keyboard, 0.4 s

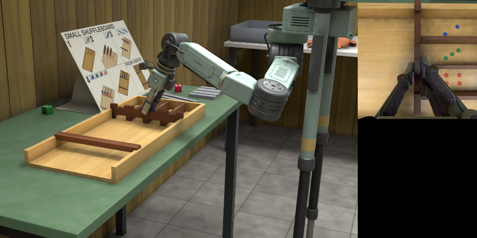R -98 480 1650, -38 91 17, 39 0 92, 12. Base. Camera 543, 0 30 95, 100 -1 0

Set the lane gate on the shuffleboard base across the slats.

> r8 z10
